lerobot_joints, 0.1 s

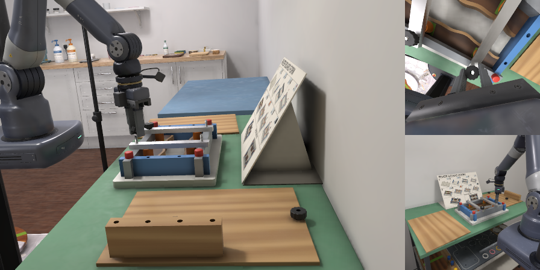R joints 16 30 103 2 46 -62, 435 -103 118, 2 2 -100, 71 -70 0, 29. Torso joints 509. Base. Camera 723 -1046 379, -11 95 -28, 99 9 -7
{"j1.pos": 15.8, "j2.pos": 30.1, "j3.pos": 103.0, "j4.pos": 1.5, "j5.pos": 46.0, "j6.pos": -62.4, "grip.pos": 26, "t1.pos": 508.6, "forward.pos": 0.0, "left.pos": 0.0, "turn_left.pos": 0.0}

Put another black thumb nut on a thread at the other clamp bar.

{"j1.pos": 18.9, "j2.pos": 29.0, "j3.pos": 105.3, "j4.pos": 9.1, "j5.pos": 42.6, "j6.pos": -71.0, "grip.pos": 1, "t1.pos": 508.6, "forward.pos": 0.0, "left.pos": 0.0, "turn_left.pos": 0.0}
